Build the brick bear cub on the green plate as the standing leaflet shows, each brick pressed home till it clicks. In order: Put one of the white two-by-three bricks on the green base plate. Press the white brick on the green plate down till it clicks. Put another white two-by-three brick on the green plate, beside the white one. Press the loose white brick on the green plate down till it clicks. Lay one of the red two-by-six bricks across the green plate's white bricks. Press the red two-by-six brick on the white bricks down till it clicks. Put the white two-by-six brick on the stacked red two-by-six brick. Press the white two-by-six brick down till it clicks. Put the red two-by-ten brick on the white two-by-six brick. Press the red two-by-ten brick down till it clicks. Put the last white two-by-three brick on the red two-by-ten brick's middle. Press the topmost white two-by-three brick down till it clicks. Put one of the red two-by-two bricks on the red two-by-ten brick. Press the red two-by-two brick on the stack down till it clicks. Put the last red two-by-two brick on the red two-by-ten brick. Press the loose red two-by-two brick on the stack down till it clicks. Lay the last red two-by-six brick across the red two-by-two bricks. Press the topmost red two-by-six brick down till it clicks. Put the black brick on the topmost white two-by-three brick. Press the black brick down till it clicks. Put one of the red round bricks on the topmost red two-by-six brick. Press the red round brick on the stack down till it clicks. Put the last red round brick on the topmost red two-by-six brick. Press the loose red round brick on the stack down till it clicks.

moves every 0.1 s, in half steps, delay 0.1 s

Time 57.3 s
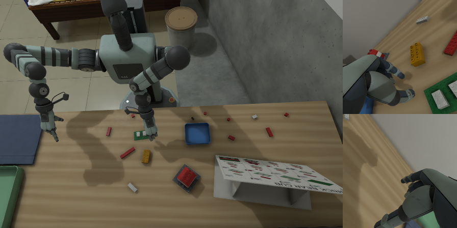C565 R365718337500600495501495400061t513489603i513589604m505537562r491533555e322677413 L470746339498599490461508592015t513480605i513441605m505464562r492466556e503656385

L610500502501470498500e550492529
L611500505501470498500e548492530
R501498503 L611498505501468498500e557502525
L611498505501468498500
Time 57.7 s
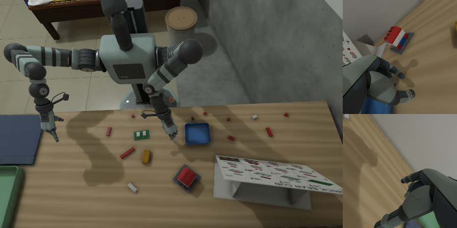C565 R364718337500600495501495400061t513489603i513589604m505537562r491533555e322677413 L493746340501600491441508581016t513480605i513441605m505464562r492466556e515656391

L611500505501470498500
L611498505500470500500
L611498505502470501500e543506530
L611498505501470498500
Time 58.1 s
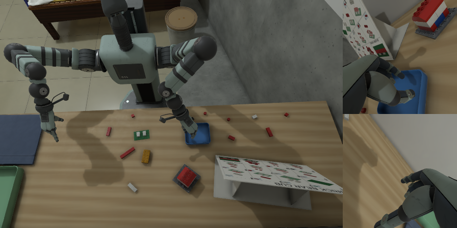C565 R365718337500600495501495400061t513489603i513589604m505537562r491533555e322677413 L517746340502600492425506566016t513480605i513441605m505464562r492466556e527658397

L609496504501470498500
L609498504501468498500
L611498505501468498500
L610500507501470498500e526516515
